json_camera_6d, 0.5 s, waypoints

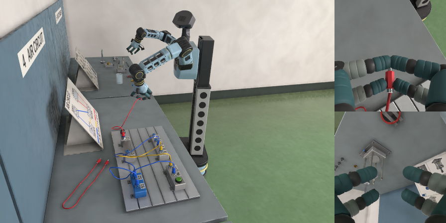R -320 -516 2197, -47 65 60, -48 38 -79, 29, tips 19 -23 109, 19 23 109, -19 23 109, -19 -23 109. L -148 -81 1506, 8 60 79, 96 16 -22, 0, tips 19 5 107, 19 -5 107, -19 -12 108, -19 11 107. Base. Camera 1586, 4 -89 -45
{"right": {"position": [-0.320, -0.516, 2.197], "rotation": [0.739, 0.660, -0.136, -0.482, 0.376, -0.792], "gripper": 0.029, "thumb": [0.019, -0.023, 0.109], "index": [0.019, 0.023, 0.109], "middle": [-0.019, 0.023, 0.109], "ring": [-0.019, -0.023, 0.109]}, "left": {"position": [-0.148, -0.081, 1.506], "rotation": [0.262, -0.780, 0.569, 0.962, 0.163, -0.220], "gripper": 0.000, "thumb": [0.019, 0.005, 0.107], "index": [0.019, -0.005, 0.107], "middle": [-0.019, -0.012, 0.108], "ring": [-0.019, 0.011, 0.107]}, "base": [0.000, 0.000, 0.000]}

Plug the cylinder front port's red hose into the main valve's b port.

{"right": {"position": [-0.320, -0.516, 2.197], "rotation": [0.739, 0.659, -0.137, -0.482, 0.375, -0.792], "gripper": 0.029, "thumb": [0.019, -0.023, 0.109], "index": [0.019, 0.023, 0.109], "middle": [-0.019, 0.023, 0.109], "ring": [-0.019, -0.023, 0.109]}, "left": {"position": [-0.093, -0.019, 1.366], "rotation": [0.597, -0.330, 0.731, 0.801, 0.300, -0.519], "gripper": 0.000, "thumb": [0.019, -0.002, 0.101], "index": [0.019, 0.005, 0.097], "middle": [-0.019, 0.002, 0.098], "ring": [-0.019, -0.002, 0.098]}, "base": [0.000, 0.000, 0.000]}
